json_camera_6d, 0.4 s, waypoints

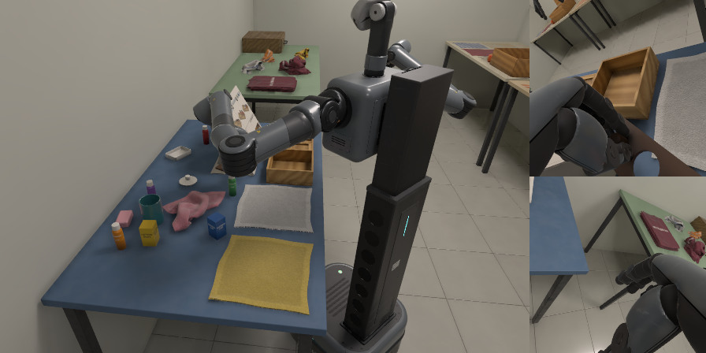R 513 -425 1693, 1 85 52, -63 -40 66, 96, tips 17 -13 122, 29 106 123, 6 107 125, -18 107 121. L -97 -87 1340, 3 84 53, -84 32 -45, 8, tips 18 -35 123, 24 -58 124, 6 -61 124, -14 -43 56. Base. Camera 789, -1 -85 -52
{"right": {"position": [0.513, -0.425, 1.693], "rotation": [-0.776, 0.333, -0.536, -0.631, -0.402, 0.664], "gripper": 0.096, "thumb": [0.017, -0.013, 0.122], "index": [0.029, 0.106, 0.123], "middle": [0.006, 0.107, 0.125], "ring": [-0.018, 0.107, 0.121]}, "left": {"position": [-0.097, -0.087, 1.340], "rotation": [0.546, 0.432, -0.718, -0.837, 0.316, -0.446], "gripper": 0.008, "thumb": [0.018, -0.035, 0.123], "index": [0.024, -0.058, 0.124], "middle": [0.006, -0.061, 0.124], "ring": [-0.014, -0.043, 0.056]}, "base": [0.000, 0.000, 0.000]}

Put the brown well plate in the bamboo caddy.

{"right": {"position": [0.513, -0.424, 1.694], "rotation": [-0.776, 0.333, -0.536, -0.631, -0.402, 0.663], "gripper": 0.096, "thumb": [0.017, -0.013, 0.122], "index": [0.029, 0.106, 0.124], "middle": [0.006, 0.107, 0.125], "ring": [-0.018, 0.107, 0.121]}, "left": {"position": [-0.001, -0.162, 1.448], "rotation": [0.605, 0.413, -0.681, -0.796, 0.339, -0.501], "gripper": 0.000, "thumb": [0.020, -0.052, 0.117], "index": [0.024, -0.050, 0.121], "middle": [0.006, -0.052, 0.121], "ring": [-0.013, -0.043, 0.057]}, "base": [0.000, 0.000, 0.000]}
